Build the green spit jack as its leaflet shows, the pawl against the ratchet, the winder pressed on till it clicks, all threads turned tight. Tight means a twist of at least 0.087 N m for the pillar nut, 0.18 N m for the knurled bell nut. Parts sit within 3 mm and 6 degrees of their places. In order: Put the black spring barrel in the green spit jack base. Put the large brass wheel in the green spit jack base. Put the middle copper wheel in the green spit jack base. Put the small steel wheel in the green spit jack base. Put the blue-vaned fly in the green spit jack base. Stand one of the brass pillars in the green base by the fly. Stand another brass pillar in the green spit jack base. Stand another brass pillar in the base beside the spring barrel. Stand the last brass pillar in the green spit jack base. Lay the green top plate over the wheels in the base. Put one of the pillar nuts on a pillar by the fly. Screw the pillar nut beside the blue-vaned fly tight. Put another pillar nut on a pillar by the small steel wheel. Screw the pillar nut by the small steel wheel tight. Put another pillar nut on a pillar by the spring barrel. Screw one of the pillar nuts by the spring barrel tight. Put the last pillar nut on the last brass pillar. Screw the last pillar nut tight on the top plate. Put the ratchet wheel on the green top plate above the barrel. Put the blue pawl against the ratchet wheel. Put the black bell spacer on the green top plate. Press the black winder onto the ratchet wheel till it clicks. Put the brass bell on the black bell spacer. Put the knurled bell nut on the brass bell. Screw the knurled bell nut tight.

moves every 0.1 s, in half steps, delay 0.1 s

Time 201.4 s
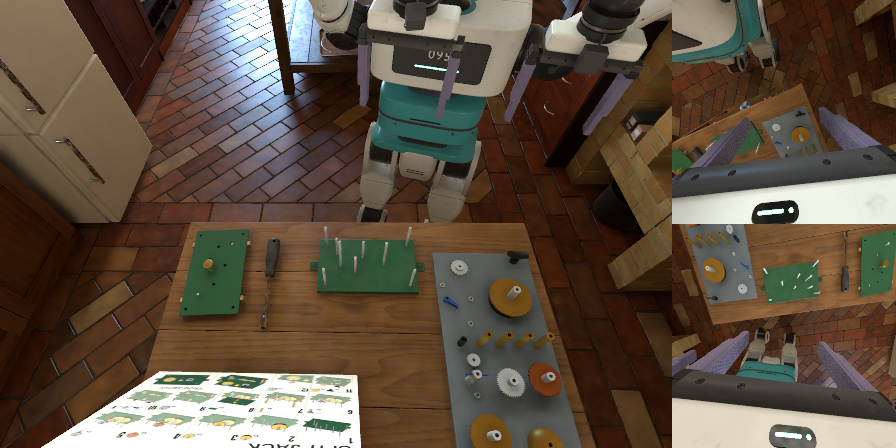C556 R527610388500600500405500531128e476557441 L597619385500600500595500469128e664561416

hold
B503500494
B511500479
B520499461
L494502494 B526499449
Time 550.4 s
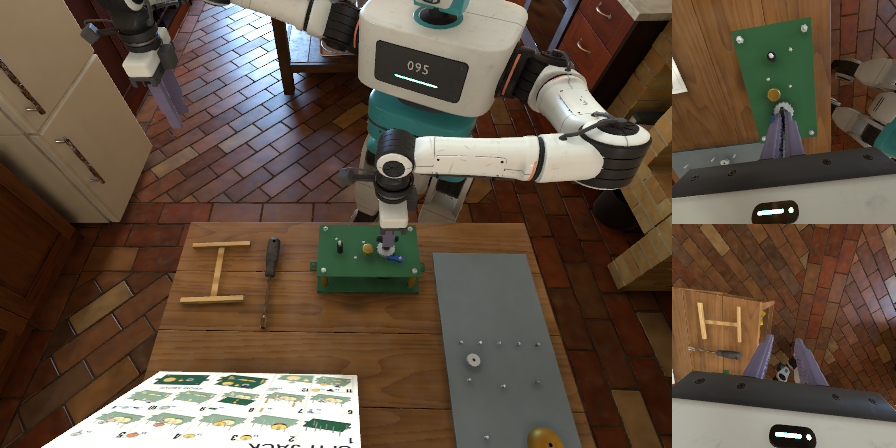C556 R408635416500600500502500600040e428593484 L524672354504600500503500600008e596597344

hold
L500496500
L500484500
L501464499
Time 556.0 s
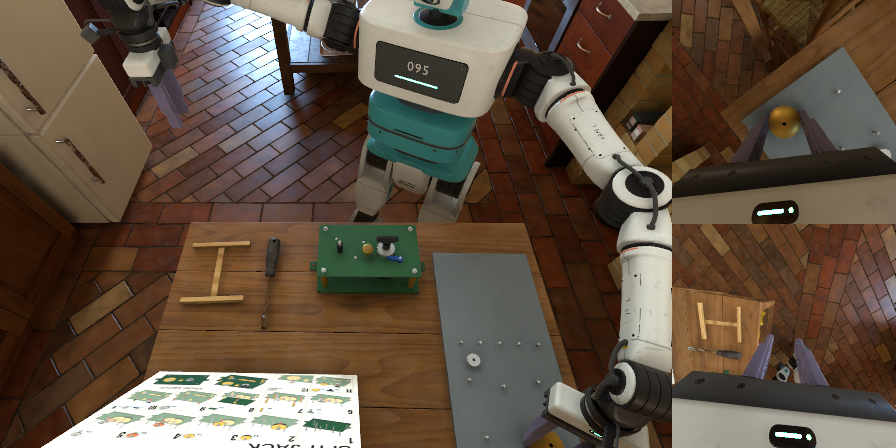C556 R408635416500600500502500600040e428593484 L590699257488597479413500550058e620622342

L500482500
L499470501
L494460506
L484458518
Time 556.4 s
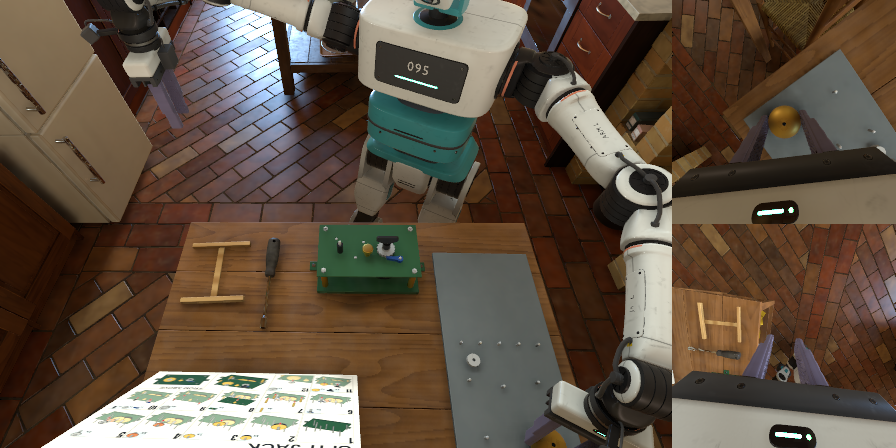C556 R408635416500600500502500600040e428593484 L590694257488597479413500550058e621618342

L471460531
L458468543
L445476556
L437478564
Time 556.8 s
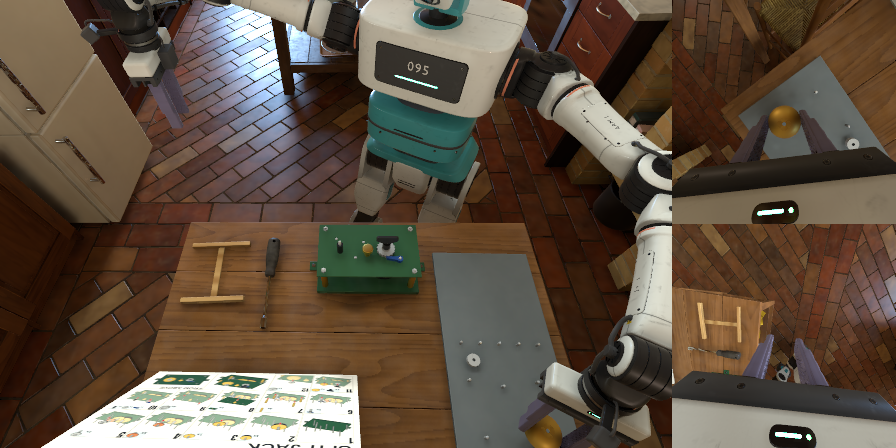C556 R408635416500600500502500600040e428593484 L582686265489597478413501550058e628613344

L431476570
L427476574e503476503
L427476574e496476501
L427476574e487478498
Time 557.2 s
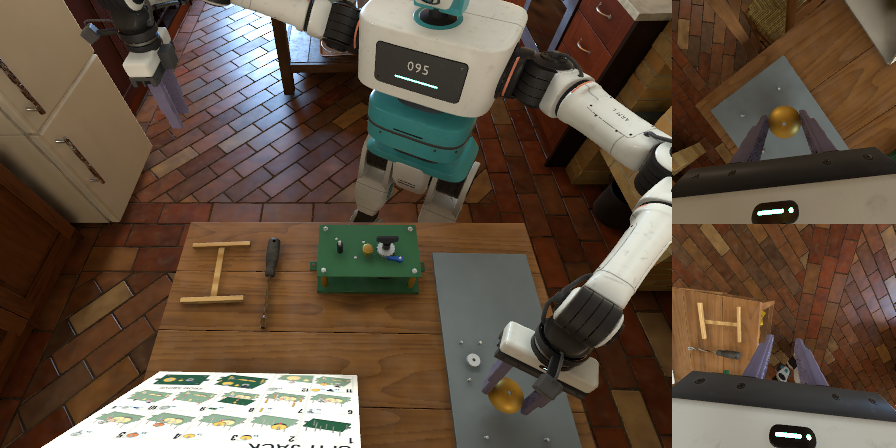C556 R408635416500600500502500600040e428593484 L567681280489597478413501549058e630608345

L428478575
L428476573
L428476573
L427476574
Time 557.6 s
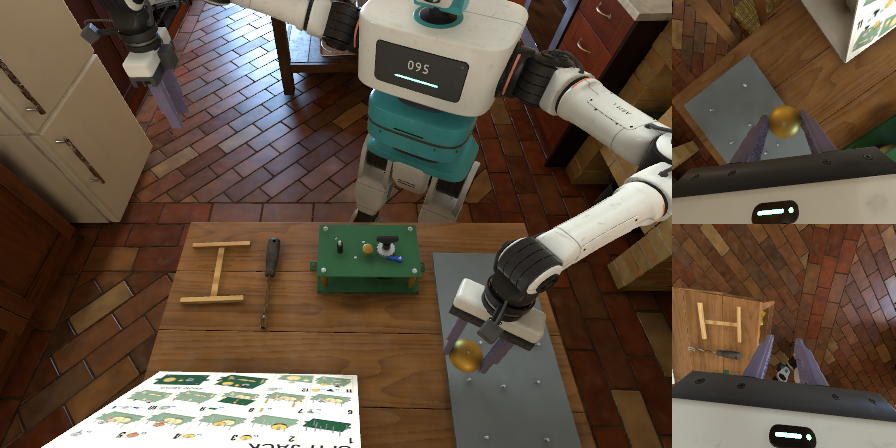C556 R408635416500600500502500600040e428593484 L551676296488597478413501549058e625604344

L427476574
L428476573e452476496
L428476573e445476498
L427476574e442476501
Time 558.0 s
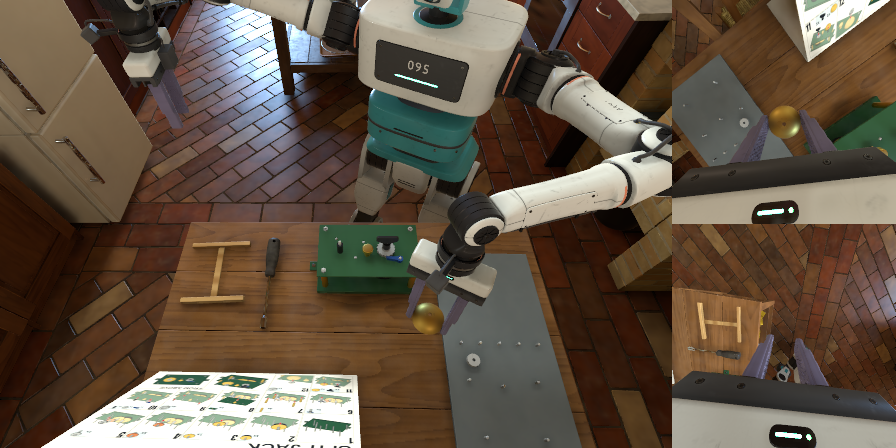C556 R408635416500600500502500600040e428593484 L535671313489597479413501549058e614599344

L428478575e439476503
R500500500 L428476573
L428474573501500501500
L428476573
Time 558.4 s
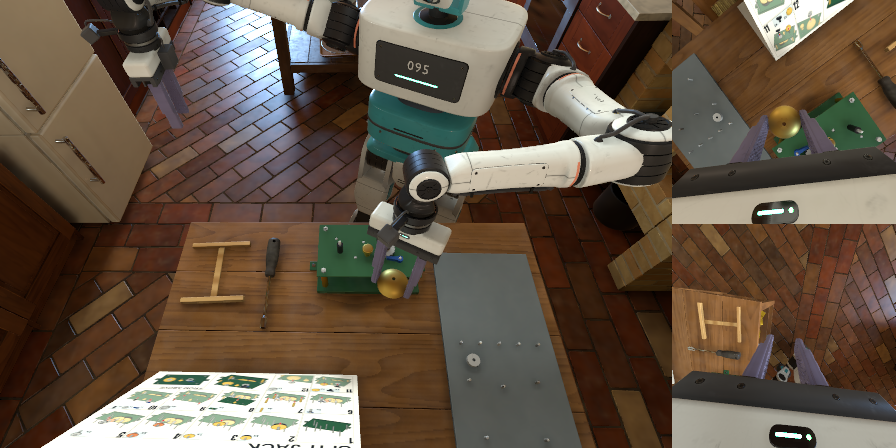C556 R408635416500600500502500600040e428593484 L521666327489597479413501550058e603595344

L428478573
L431480570
L438488563
L450518552
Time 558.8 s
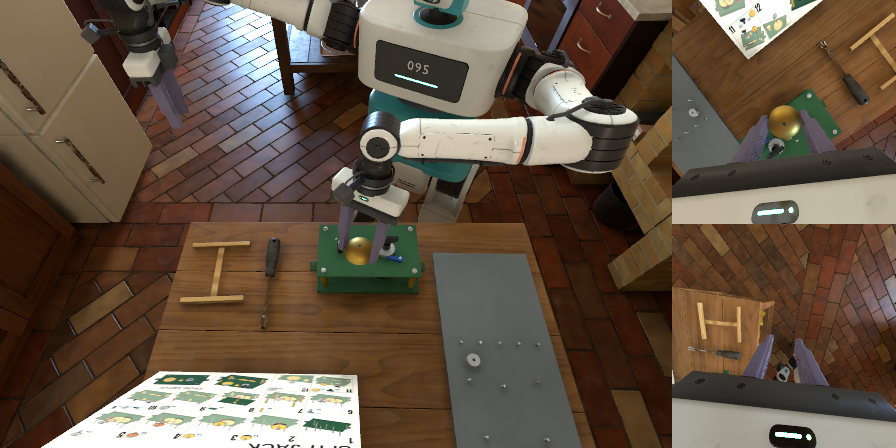C556 R408635416500600500502500600040e428593484 L503661345488597479413500549058e584591349

L463544539
L478550521e473516504
L493544507e489512500
L499528501
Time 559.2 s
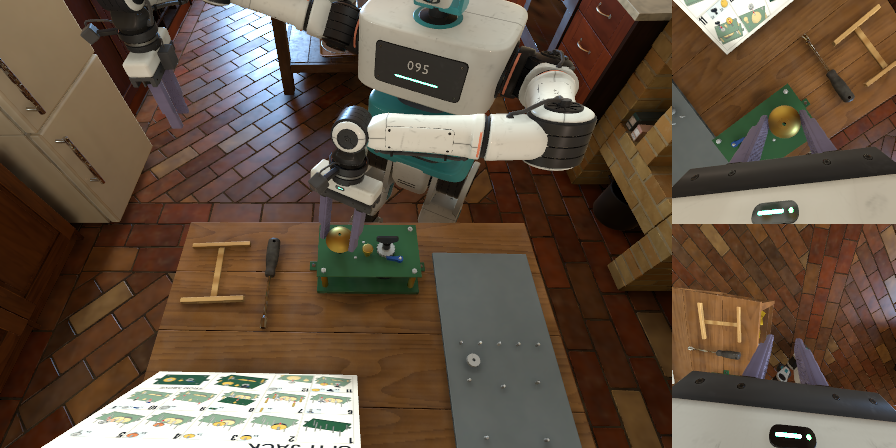C556 R408635416500600500502500600040e428593484 L496670352488597479413500549058e577594350

L500514500
hold
hold
hold
